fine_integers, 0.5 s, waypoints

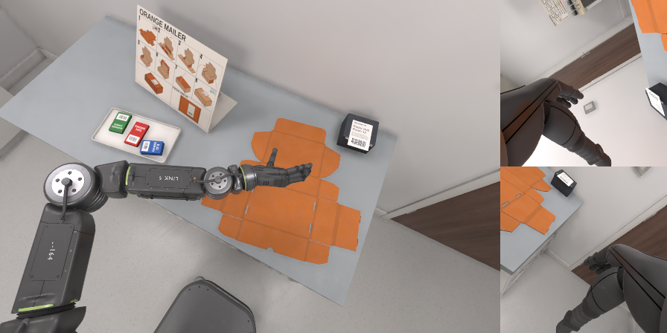R 403 -428 201, 0 0 -100, 100 0 0, 81, tips 13 -10 103, 18 89 104, 3 90 105, -11 90 102, -24 88 86. L 662 28 275, 98 -11 -18, 9 99 -9, 81, tips 13 10 103, 18 -89 104, 3 -90 105, -11 -90 102, -24 -88 86. Base. Camera 377 -4 851, 34 18 -92, 51 -86 2
40346,-42786,20071,-22194,-22193,-10,8060,1252,-1035,10329,1775,8898,10427,330,8962,10528,-1055,8990,10218,-2366,8784,8576,66179,2846,27473,158,17590,-1466,8060,1266,1040,10328,1772,-8911,10423,333,-8963,10523,-1053,-9010,10211,-2366,-8798,8568,0,0,0

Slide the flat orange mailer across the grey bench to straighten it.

40353,-42802,20052,-22210,-22195,-11,8060,1252,-1034,10329,1776,8898,10428,330,8961,10528,-1056,8989,10218,-2366,8784,8576,62572,18511,12180,-20407,21664,-1559,8060,1267,1035,10330,1774,-8907,10424,333,-8957,10524,-1054,-9008,10211,-2367,-8791,8572,21,29,-7
